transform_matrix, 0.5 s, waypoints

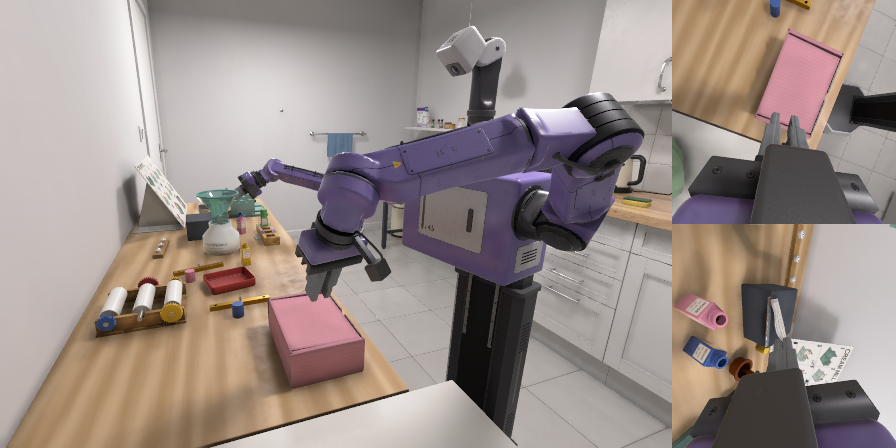R 431 -819 138, 84 -20 -50, 54 21 82, 0. L 572 99 172, -1 -43 -90, -100 2 0, 14. Base. Camera 855 575 447, -53 -80 -28, -83 55 1
right matrix: 0.057 0.536 0.842 0.431 0.959 0.207 -0.196 -0.819 -0.279 0.819 -0.502 0.138; gripper: 0.000
left matrix: -0.018 -1.000 -0.011 0.572 -0.900 0.021 -0.435 0.099 0.435 0.002 -0.900 0.172; gripper: 0.014
base: 0.000 0.000 0.000

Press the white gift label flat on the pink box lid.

right matrix: 0.055 0.494 0.868 0.346 0.954 0.229 -0.191 -0.632 -0.293 0.839 -0.458 0.171
left matrix: -0.019 -1.000 -0.010 0.571 -0.900 0.021 -0.435 0.099 0.435 0.001 -0.900 0.172
